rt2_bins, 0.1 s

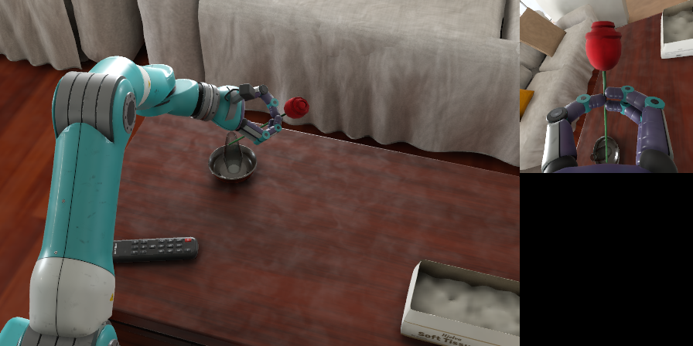R 600 -97 263, 43 -77 -46, -88 -25 -41, 0, tips 0 -8 108, 10 5 109, -10 5 109. Camera -274 -364 1124, 64 22 -74, 31 -95 -2

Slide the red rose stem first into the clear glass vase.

0 137 140 135 109 131 141 255 128 128 128 128 128 128 128 128 128
